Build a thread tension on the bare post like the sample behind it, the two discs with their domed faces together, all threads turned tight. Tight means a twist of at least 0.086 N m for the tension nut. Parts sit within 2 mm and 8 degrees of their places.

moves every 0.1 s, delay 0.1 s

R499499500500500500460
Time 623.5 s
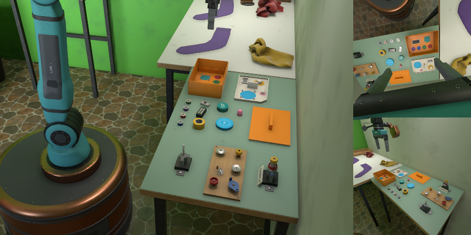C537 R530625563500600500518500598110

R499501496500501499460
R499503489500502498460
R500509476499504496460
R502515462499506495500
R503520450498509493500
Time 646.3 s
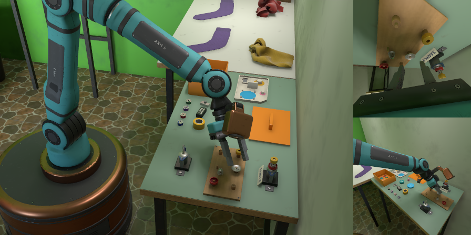C537 R544686451527578443591500542040

R499516501
R499510501
hold
hold
hold
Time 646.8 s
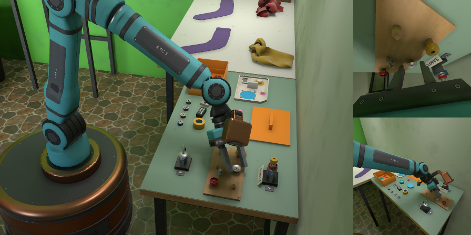C537 R544692451526578443591500542040

R499498501500500500486
hold
hold
hold
R500499501
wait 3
R499492501
R497484501
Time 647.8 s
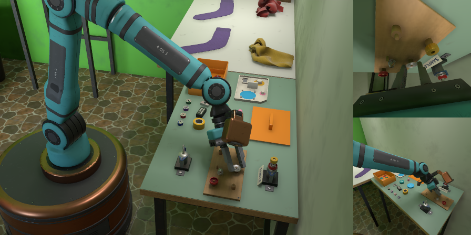C537 R544692451526578443591500542028

R485475504
R471470507
R456469511
R448470514
R443474515
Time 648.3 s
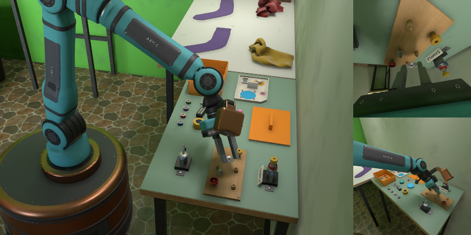C537 R536683453527578443591499542028

R442476516
R442481515
R446488514
R458498511
R473504507
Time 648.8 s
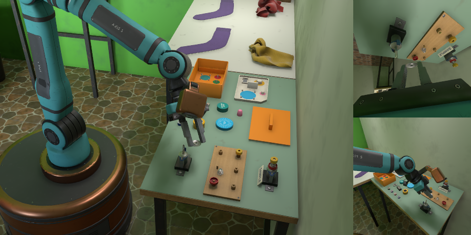C537 R512674459527578443591499542028

R487505503
hold
R498500501
hold
hold
hold
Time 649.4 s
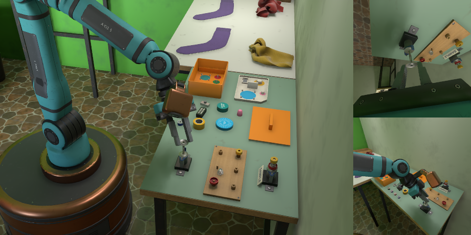C537 R505676461526578443591500542028

R500501501
R500504501
R500509501
R499512500
R499516500
R499518500
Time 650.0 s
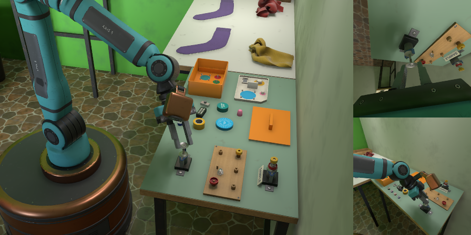C537 R505679461526578443591500542028

R499516501
R499512501
R499506501
R499502501500500500508
hold
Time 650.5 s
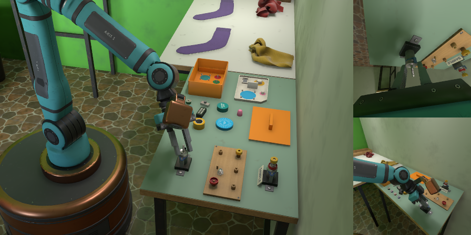C537 R505685461526578443591500542028

hold
hold
R500499500
hold
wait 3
R499492501
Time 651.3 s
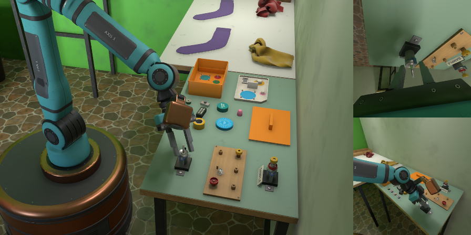C537 R505686461526578443591500542036

R499485501
R501471499499499500500
R505464494499498500500
R517470482500497500500
R528485470500496500500
